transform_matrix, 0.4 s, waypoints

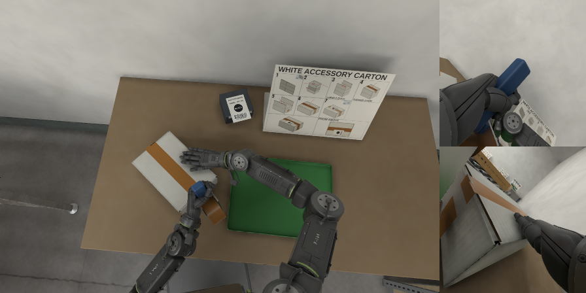R 511 -82 61, 16 30 -94, 28 90 34, 27, tips 46 88 62, 22 123 78, 4 131 82, -15 123 80, -33 104 70. L 385 -113 276, 34 -93 15, -92 -37 -15, 0, tips 29 -56 84, 18 -39 97, 4 -24 69, -8 -22 70, -17 -29 72. Base. Camera 237 -105 1066, 32 -5 -95, -17 -99 0
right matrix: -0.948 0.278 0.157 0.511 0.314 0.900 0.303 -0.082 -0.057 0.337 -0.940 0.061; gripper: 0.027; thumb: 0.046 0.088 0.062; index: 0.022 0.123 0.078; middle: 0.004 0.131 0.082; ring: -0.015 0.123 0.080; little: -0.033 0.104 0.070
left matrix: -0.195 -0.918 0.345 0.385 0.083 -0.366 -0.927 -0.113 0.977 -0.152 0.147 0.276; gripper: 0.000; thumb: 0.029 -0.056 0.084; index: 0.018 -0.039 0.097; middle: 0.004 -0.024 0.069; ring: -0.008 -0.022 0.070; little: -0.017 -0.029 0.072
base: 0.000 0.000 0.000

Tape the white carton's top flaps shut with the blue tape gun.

right matrix: -0.949 0.280 0.148 0.510 0.312 0.909 0.277 -0.083 -0.056 0.309 -0.949 0.055; gripper: 0.012; thumb: 0.047 0.086 0.063; index: 0.023 0.117 0.086; middle: 0.005 0.124 0.091; ring: -0.015 0.119 0.084; little: -0.033 0.104 0.071
left matrix: -0.189 -0.918 0.348 0.388 0.080 -0.367 -0.927 -0.112 0.979 -0.148 0.143 0.275; thumb: 0.029 -0.076 0.057; index: 0.016 -0.032 0.093; middle: 0.005 -0.025 0.065; ring: -0.008 -0.022 0.064; little: -0.014 -0.024 0.064
